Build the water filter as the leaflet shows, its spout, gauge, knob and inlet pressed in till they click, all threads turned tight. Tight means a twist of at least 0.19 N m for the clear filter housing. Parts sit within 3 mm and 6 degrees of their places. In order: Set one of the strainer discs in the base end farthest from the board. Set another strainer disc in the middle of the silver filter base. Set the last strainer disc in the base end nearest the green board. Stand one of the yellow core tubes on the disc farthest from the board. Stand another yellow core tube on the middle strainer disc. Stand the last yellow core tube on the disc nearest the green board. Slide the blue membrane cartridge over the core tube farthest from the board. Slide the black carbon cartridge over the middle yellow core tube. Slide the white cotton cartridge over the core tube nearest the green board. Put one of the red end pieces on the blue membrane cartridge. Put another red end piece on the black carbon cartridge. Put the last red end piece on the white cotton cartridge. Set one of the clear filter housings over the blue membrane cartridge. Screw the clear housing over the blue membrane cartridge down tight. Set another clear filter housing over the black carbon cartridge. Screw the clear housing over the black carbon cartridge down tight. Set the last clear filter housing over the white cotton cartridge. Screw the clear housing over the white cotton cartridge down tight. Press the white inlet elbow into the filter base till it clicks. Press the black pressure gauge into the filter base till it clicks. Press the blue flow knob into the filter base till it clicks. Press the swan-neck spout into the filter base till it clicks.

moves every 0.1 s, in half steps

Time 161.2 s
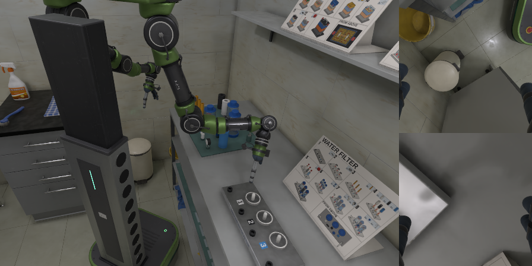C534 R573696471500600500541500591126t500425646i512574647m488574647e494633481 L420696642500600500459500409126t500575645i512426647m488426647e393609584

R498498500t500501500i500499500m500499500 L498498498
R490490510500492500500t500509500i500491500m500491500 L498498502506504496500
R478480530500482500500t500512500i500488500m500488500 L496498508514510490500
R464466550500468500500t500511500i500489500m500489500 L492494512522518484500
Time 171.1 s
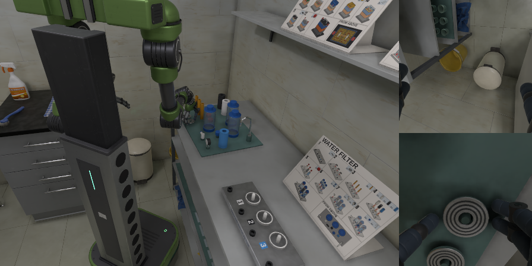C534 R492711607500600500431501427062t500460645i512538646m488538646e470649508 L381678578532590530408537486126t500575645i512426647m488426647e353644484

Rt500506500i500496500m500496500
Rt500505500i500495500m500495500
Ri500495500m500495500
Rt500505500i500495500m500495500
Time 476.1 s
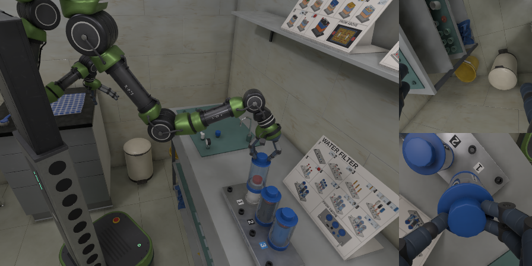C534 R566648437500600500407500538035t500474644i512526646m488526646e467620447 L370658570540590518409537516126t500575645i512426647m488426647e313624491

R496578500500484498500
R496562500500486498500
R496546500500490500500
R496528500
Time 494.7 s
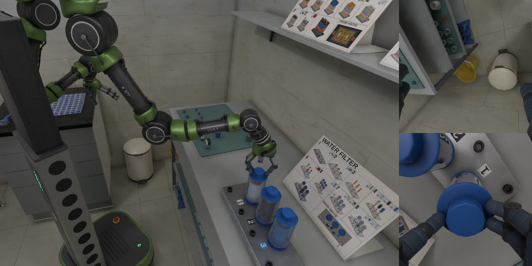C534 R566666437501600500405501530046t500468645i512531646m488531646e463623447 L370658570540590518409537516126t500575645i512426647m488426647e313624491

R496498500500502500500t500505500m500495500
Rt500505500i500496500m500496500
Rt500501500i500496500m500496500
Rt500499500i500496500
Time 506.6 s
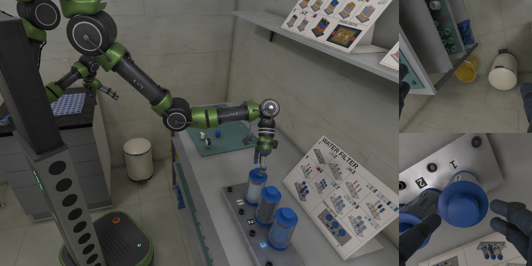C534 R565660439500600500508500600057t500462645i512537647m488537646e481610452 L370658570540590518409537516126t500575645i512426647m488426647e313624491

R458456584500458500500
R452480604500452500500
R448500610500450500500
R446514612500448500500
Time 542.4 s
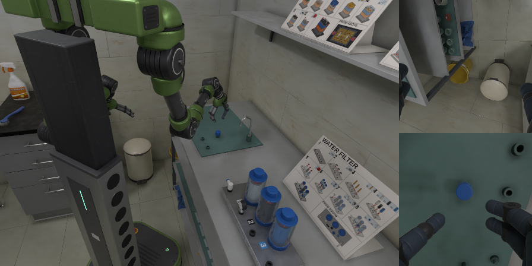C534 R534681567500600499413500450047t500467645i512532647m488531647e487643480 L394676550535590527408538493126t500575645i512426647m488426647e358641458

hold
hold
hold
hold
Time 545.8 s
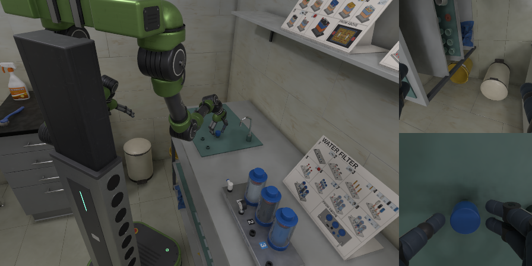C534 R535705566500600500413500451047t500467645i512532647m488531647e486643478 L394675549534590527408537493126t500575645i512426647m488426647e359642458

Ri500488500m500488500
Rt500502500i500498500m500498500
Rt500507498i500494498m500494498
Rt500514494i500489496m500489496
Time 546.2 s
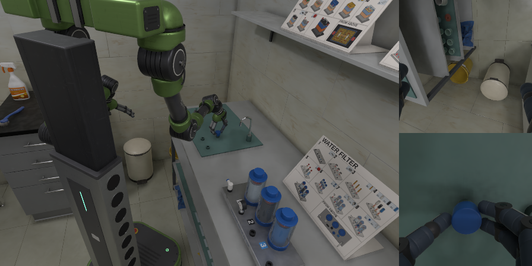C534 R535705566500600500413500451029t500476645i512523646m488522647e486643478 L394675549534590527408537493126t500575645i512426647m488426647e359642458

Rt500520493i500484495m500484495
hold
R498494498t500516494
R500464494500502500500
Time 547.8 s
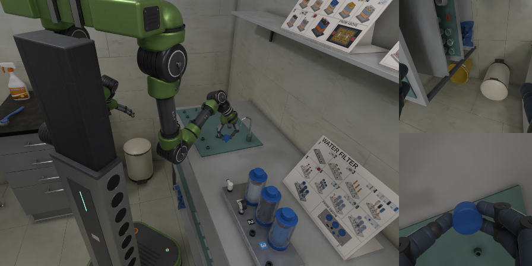C534 R542679515500600501400500499024t500479644i512521646m488520646e476651449 L394675549534590527408537493126t500575645i512426647m488426647e359642458

R518452350498542500500
R518452352498542500500
R518454352498542500500
R518454352498542500500
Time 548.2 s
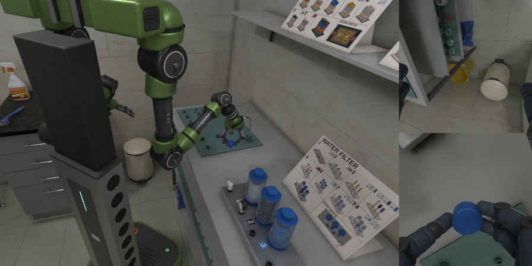C534 R545672492500600501402500522024t500479644i512521646m488520646e470651442 L394675549534590527408537493126t500575645i512426647m488426647e359642458

R518454350498542500500
R518454350498542500500
R518454350498542500500
R518454350498542500500
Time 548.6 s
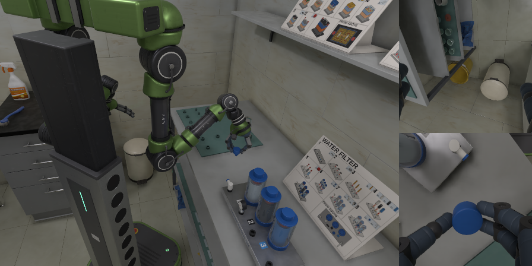C534 R548666472500600501409499541024t500479644i512521646m488520646e466651440 L394675549534590527408537493126t500575645i512426647m488426647e359642458

R518454350498542500500
R518456350498542500500
R518464350496544500500
R518482348496544500500
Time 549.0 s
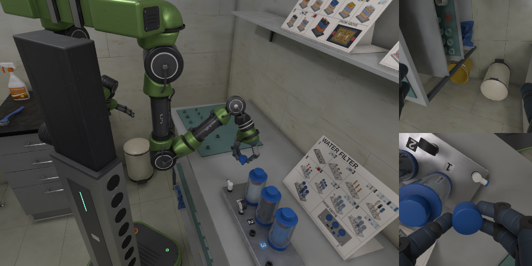C534 R551658446500600501422499562024t500479644i512521646m488520646e468651442 L394675549534590527408538493126t500575645i512426647m488426647e359642458

R518500346496544500500
R518520346498542500500
R518534348498542500500
R518550354498540500500
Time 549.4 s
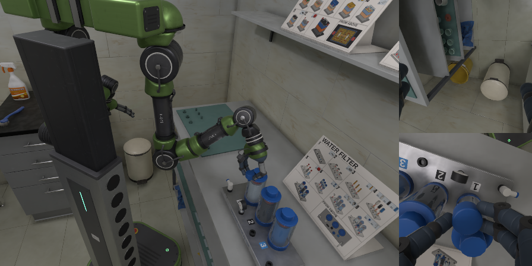C534 R554659425500600501436499577024t500479644i512521646m488520646e472651443 L394675549534590527408537493126t500575645i512426647m488426647e359642458

R516566362498538500500
R514588380498534500500
R512608400496528500500
R510620420496524500500
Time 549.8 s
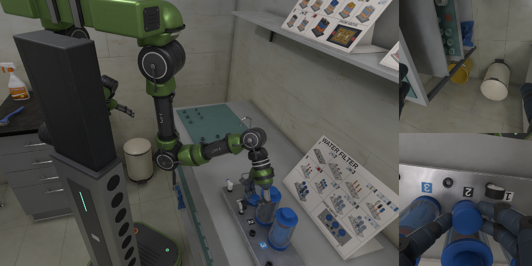C534 R557672402499600501455499589024t500479644i512521646m488520646e474651442 L394675549534590527408537493126t500575645i512426647m488426647e359642458

R506620436498518500500
R504606456498512498500
R502586474
R500556488498504498500
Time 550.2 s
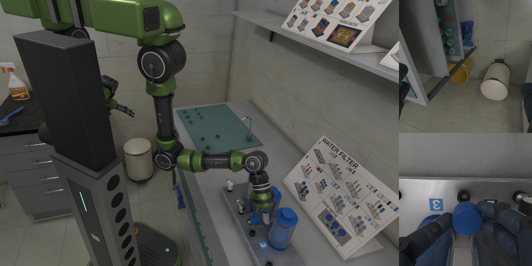C534 R558689394499600501462499592024t500479644i512521646m488520646e473651442 L394675549534590527408537493126t500575645i512426647m488426647e359642458

hold
hold
hold
hold
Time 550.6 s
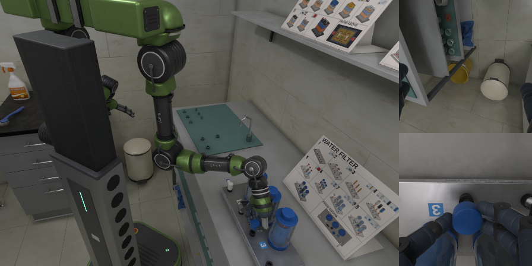C534 R558692394500600500463500593024t500479644i512521646m488520646e473651443 L394675549534590527408537493126t500575645i512426647m488426647e359642458

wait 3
R500504500504500502500
R500508498508500502500
R500512498
R500514498504500502500
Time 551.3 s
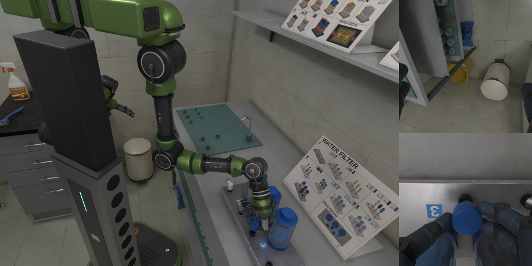C534 R558694393499600503463497593024t500479644i512521646m488520646e474651442 L394675549534590527408537493126t500575645i512426647m488426647e359642458

R500514500
R498514500
R498514500
R498514500
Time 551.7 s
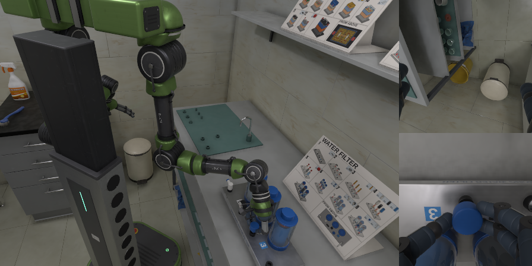C534 R558696393498600503463496593024t500479644i512521646m488520646e474651442 L394675549534590527408537493126t500575645i512426647m488426647e359642458

R498514500t500515495m500485495
R498514500
R500516500
R500516500
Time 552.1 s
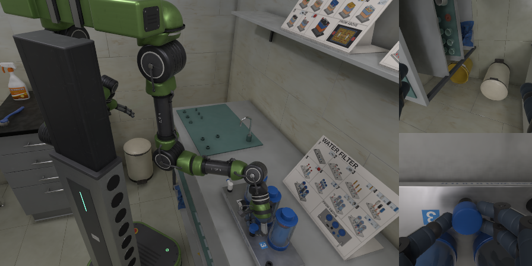C534 R558698393498600503463496593024t500479644i512521646m488520646e474651442 L394675549534590527408537493126t500575645i512426647m488426647e359642458

R500516500
R500514500
R498518500
R500522500
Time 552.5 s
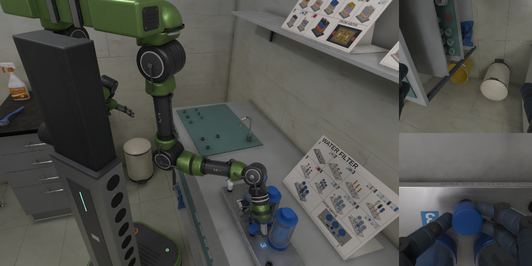C534 R558699393499600503463497593024t500479644i512521646m488520646e474651442 L394675549535590527408538493126t500575645i512426647m488426647e359642458

R500526500
Rt500517494i500487496m500487496
hold
hold
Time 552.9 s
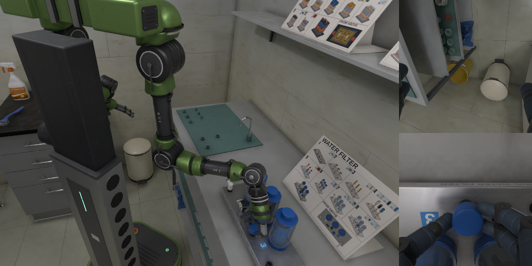C534 R558700393499600503463497593024t500480644i512521645m488521646e474651442 L394676549535590527408538493126t500575645i512426647m488426647e359641458

hold
R500520500
R500516500
R500510500
R500506500
R500502500
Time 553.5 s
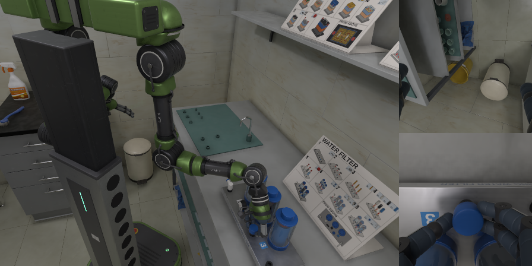C534 R558700393499600503463496593024t500480644i512521645m488521646e474651442 L394676549535590527408538493126t500575645i512426647m488426647e359642458

R500498500
R500494500
R500494500
R500492500
R500490500
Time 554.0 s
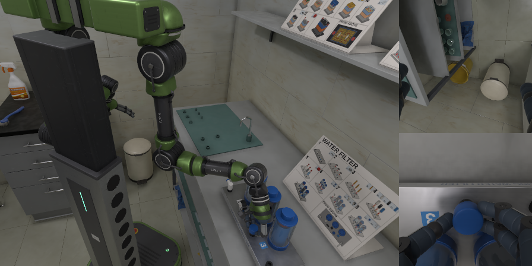C534 R558699393498600503463496593024t500480644i512522646m488521646e474651442 L394675549534590527407537493126t500575645i512426647m488426647e359642458

hold
R500488500
hold
R498498500
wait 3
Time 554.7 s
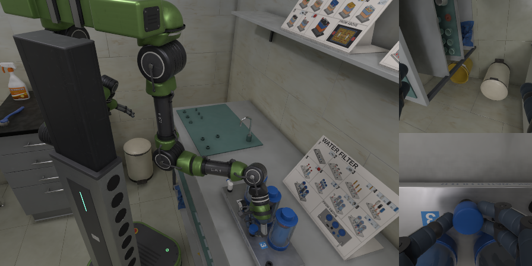C534 R558699393498600503463496593024t500480644i512522646m488521646e474651442 L394675549534590527408537493126t500575645i512426647m488426647e359642458

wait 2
Rt500511496i500490497m500489497
Rt500503499i500497499m500497499
Rt500499500i500501500m500501500
R500492500t500498500i500502500m500502500
R500466500t500497500i500503500m500503500
R500436502t500496500i500504500m500505500
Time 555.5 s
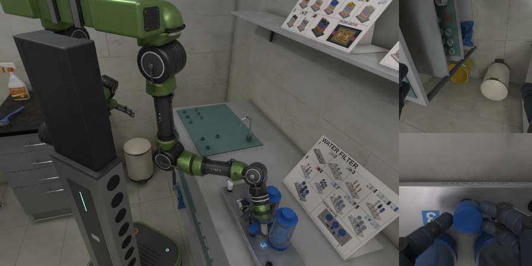C534 R558698393498600503463496593030t500477644i512524646m488524647e474651442 L394675549534590527408537493126t500575645i512426647m488426647e359642458

R498412502t500492501i500508500m500508500
R498402502t500492501i500506500
R496410500
R498428500
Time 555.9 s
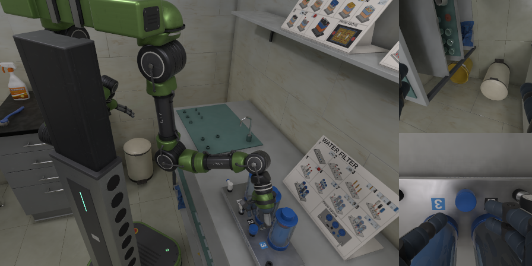C534 R558686393499600503463497593044t500470645i512531646m488531647e476651441 L394675549534590527408537493126t500575645i512426647m488426647e359642458

R498454500
Rt500499500
hold
hold
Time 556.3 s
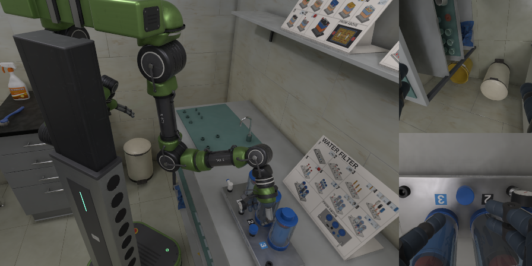C534 R558679393498600503463497593046t500468645i512531646m488532647e478651440 L394675549534590527408537493126t500575645i512426647m488426647e359642458

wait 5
R498500502
hold
hold
R498504500 L498504500
R498516500e500518500 L498516500e500518500
R498534500e500536500 L498536500e500536500
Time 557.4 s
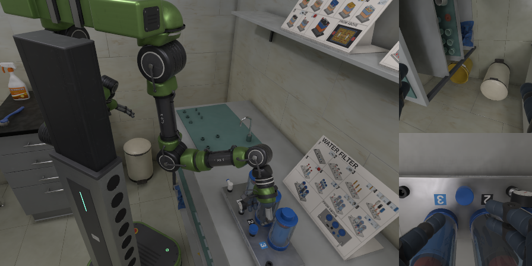C534 R558679394498600503463496593047t500468645i512531646m488532647e478651440 L394676549534590527408537493126t500575645i512426647m488426647e359642458

R498552500e500552500 L498554500e500552500
R498562500e498558500 L498564500e500556498
R498566500e498558500 L500566500e498556498
R498560500e500558500 L500560500e500556500
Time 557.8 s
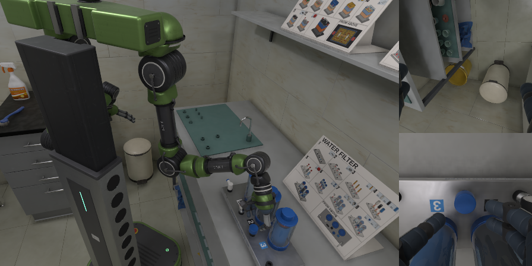C534 R558688394498600503463496593047t500468645i512531646m488532647e477660441 L394685549534590527408537493126t500575645i512426647m488426647e359650458

R500544500e504554498 L500544500e500556504
hold
R500508500
hold
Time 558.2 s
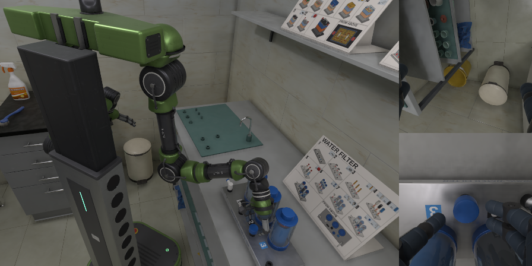C534 R558694394498600503463496593047t500468645i512531646m488532647e478666440 L394690549534590527408537493126t500575645i512426647m488426647e359657458

hold
R498466512506498496500
R498426524512496490500
R498382538518492486500
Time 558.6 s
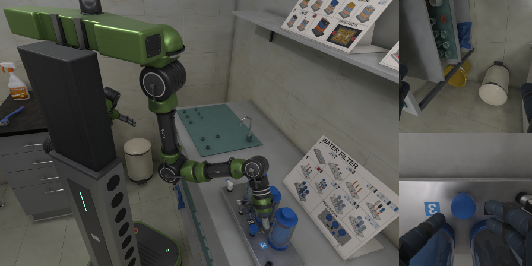C534 R558690395500600506462495592047t500468645i512531646m488532647e478666440 L394691549534590527408537493126t500575645i512426647m488426647e359657458

R496354550522490482500
R496348568532488476500
R496356586542486472500
R496378600554486470500 L498500500
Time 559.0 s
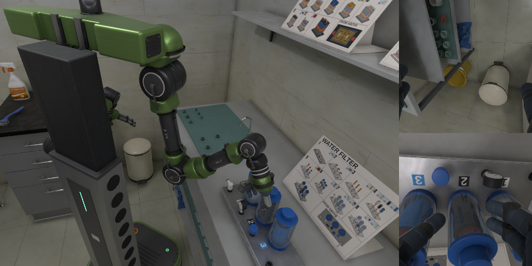C534 R558668405512597521456486589047t500468645i512531646m488532647e484666437 L394691549534590527408537493126t500575645i512426647m488426647e359657458

R496404610562486472500
R496430616566488474500
R496452616570490478500
R498466618574492484500
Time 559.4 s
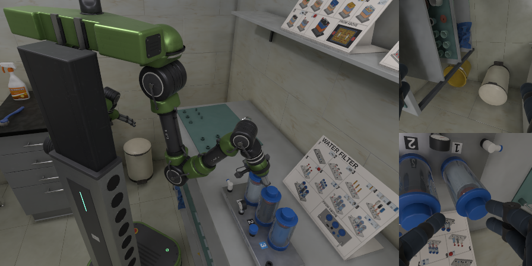C534 R558655423523583552447466578047t500468645i512531646m488532647e485665436 L394691549534590527408537493126t500575645i512426647m488426647e359657458

R498474616576496488500
R500478616576498494500
R500482614576500500500
R500484614576500506500
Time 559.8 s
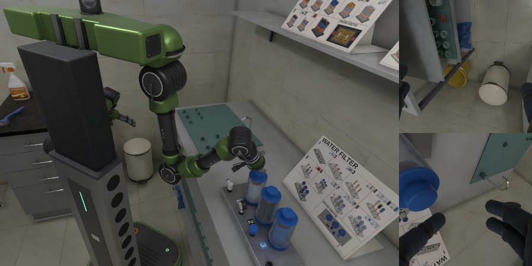C534 R558650442525555580443441558047t500468645i512531646m488532647e478666439 L394691549534590527408537493126t500575645i512426647m488426647e359657458

R500488614576502512500
R500496614576504516500
R502504612574506520500
R500512610572506526500
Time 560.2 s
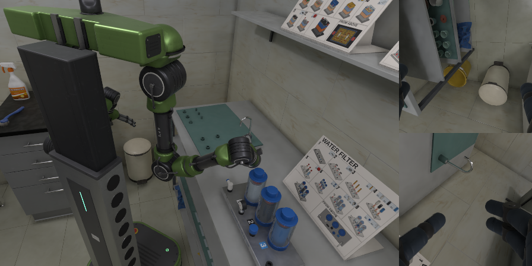C534 R559648460523521595449420531047t500468645i512531646m488532647e470667444 L394691549534590527408537493126t500575645i512426647m488426647e359657458

R500518610570506530500
R500522608566506536500
R500524608564506538500
R500526606562506542500
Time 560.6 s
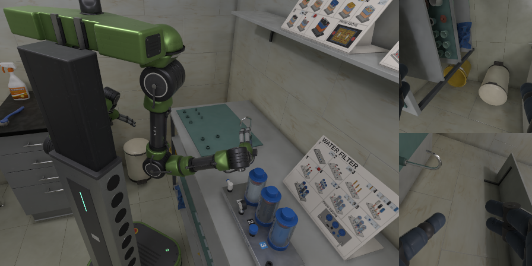C534 R559650478525491596465406500047t500468645i512531646m488532647e460666446 L394691549534590527408537493126t500575645i512426647m488426647e359657458

R498526606560506546500
R498526606558506550500
R498524606554506552500
R498524604552506556500
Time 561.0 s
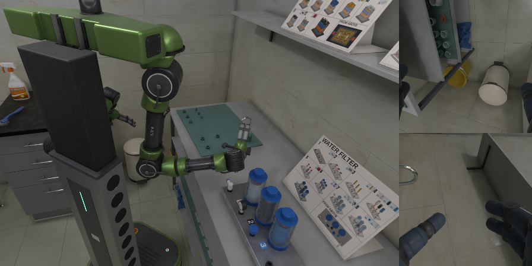C534 R559653494533468589488405470047t500468645i512531646m488532647e454665444 L394691549534590527408537493126t500575645i512426647m488426647e359657458

R498522604548506558500
R498522602546506560500
R496522602544506560500
R496524600542506562500
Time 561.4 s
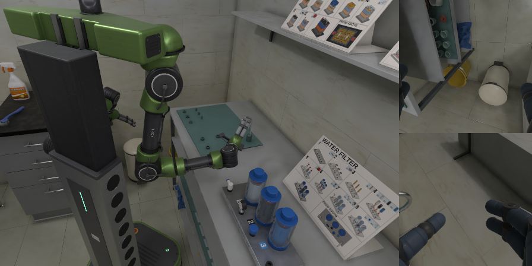C534 R559656510547458578514417447047t500468645i512531646m488532647e452664439 L394691549534590527408537493126t500575645i512426647m488426647e359657458

R496522600540504564500
R496520600536504566500
R496520600534502568500
R496518598532502568500
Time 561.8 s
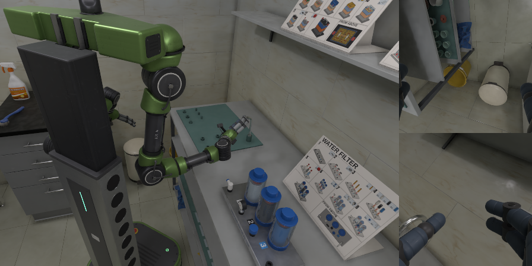C534 R559658524561461569535436432047t500468645i512531646m488532647e456665434 L394691549534590527408537493126t500575645i512426647m488426647e359657458

R498518598530502570500
R496516596528502570500
R498514596526502570500
R496514596524502570500
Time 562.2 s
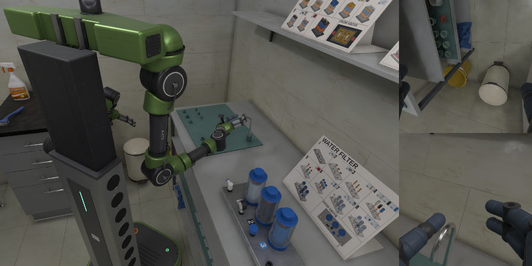C534 R560661539574475563553465423047t500468645i512531646m488532647e463666435 L394691549534590527408537493126t500575645i512426647m488426647e359657458

R498522592522502568500
R498560576516502556500
R498602556512502542500
R498636532506500526500
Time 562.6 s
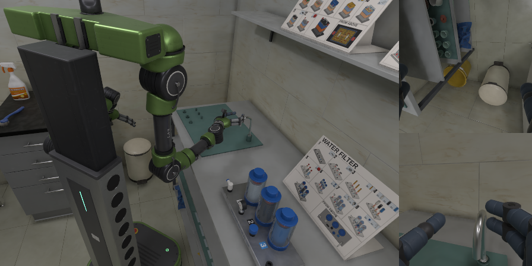C534 R560670554580497560559496420047t500468645i512531646m488532647e470667441 L394691549534590527408537493126t500575645i512426647m488426647e359657458

R498644514
R498626502
R500598496
R500562496
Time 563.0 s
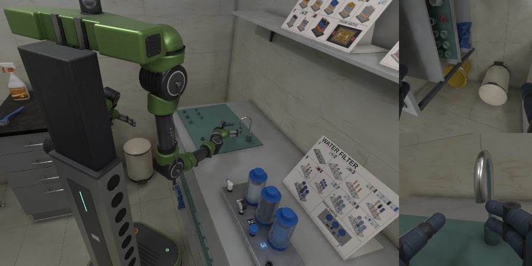C534 R560690556580500560560500420047t500468645i512531646m488532647e473667444 L394691549534590527408537493126t500575645i512426647m488426647e359657458

hold
hold
hold
hold
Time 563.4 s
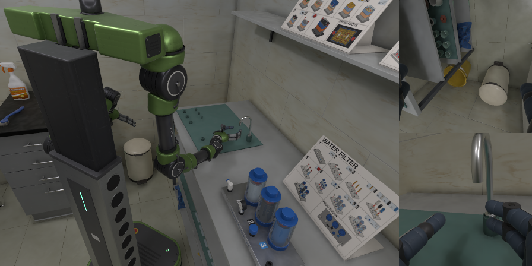C534 R560694556580500560560500420047t500468645i512531646m488532647e473667445 L394691549534590527408537493126t500575645i512426647m488426647e359657458

hold
Rt500509502i500514501m500514501
Rt500514499
Rt500519494i500514500m500514500
Rt500519493i500514499m500514499
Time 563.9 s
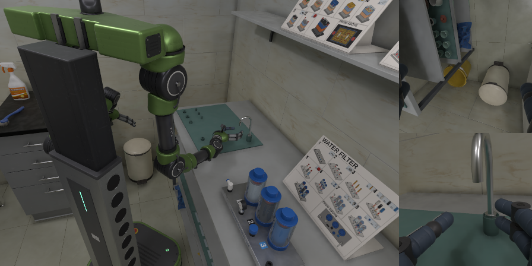C534 R560695556580501560560500420048t500477646i512543648m488543648e473667445 L394691549534590527408537493126t500575645i512426647m488426647e359657458

Rt500518492i500512499m500513499
Rt500517491i500510500
Rt500516490i500507500m500507500
Rt500515489i500505500m500506500
